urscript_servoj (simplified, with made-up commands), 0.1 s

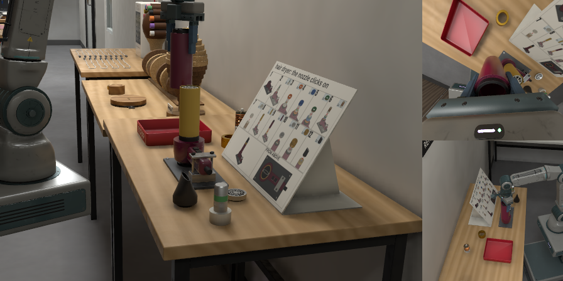R joints -1 6 -8 95 0 80 -23, 481 -45 297, -1 -1 -100, 29 -96 0, 59. Torso joints 423. Base. Camera -388 -1275 471, 60 75 -27, 79 -62 3
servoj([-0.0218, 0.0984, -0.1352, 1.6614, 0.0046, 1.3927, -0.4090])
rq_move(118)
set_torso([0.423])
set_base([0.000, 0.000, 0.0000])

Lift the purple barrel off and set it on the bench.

servoj([-0.0510, 0.1214, -0.1278, 1.7516, 0.0075, 1.2730, -0.2077])
rq_move(136)
set_base([0.000, 0.000, 0.0002])
